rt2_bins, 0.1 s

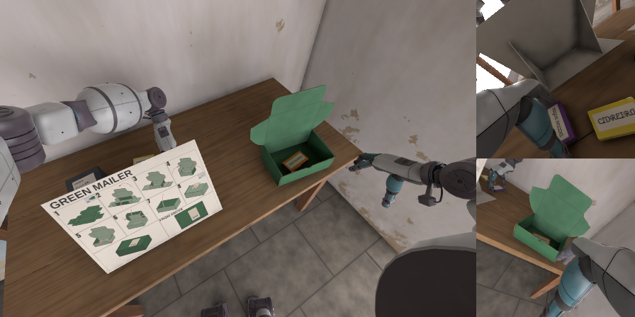R 361 -484 155, 0 0 -100, 97 25 0, 119, tips 21 -14 152, 30 130 153, 6 130 154. L 662 207 26, 0 0 -100, 93 36 0, 117, tips 21 11 153, 30 -127 154, 6 -127 155. Base. Camera 118 -10 744, 57 -8 -82, -14 -99 0

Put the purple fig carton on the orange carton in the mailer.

0 128 128 128 128 128 128 0 128 128 128 128 128 128 128 128 128 128 128 127 128 128 128 4 128 128 128 128 128 128 128 128 128 128 128 128
